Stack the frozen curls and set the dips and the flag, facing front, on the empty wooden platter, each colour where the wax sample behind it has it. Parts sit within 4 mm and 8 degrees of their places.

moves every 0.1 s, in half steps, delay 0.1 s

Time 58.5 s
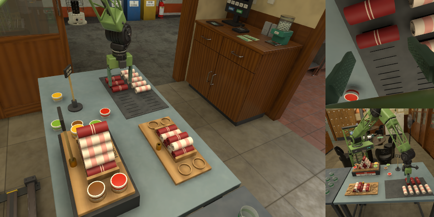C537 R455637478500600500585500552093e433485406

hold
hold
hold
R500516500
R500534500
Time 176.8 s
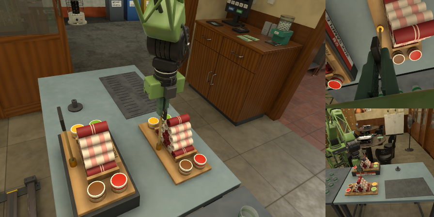C537 R507607381502600502587498549007e478460306

R500502500
R500504500
R500504500
R500504500
hold
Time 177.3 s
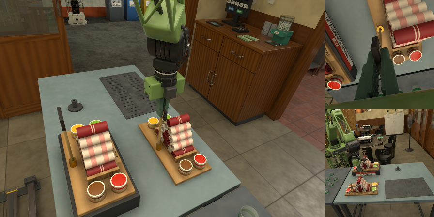C537 R507608381501600502587498549007e478460306

R500502500498500501504
hold
hold
hold
hold
hold
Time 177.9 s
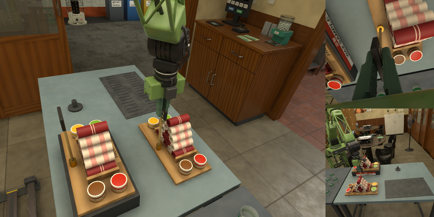C537 R507608381501600501587499549011e478461307

hold
hold
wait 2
R500500500500500500525
hold
hold
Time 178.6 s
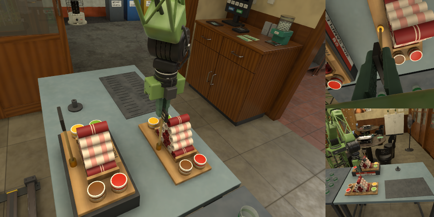C537 R507608381501600501587499549016e478461307

hold
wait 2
R500498500
R500490500
R500476500
R499454498
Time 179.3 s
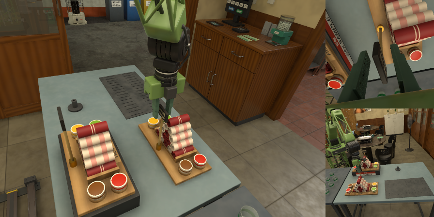C537 R507607381501600501587499549036e478459306

R502434496
R507422487
R514418479
R516430472
R516448472
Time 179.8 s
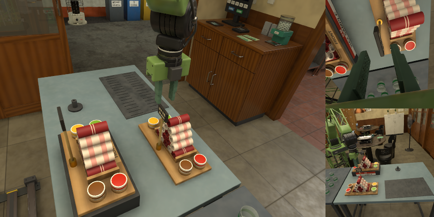C537 R509589379501600501587499549036e476450297

R511466478500500500500
R507480487
R503492495
hold
R500500500
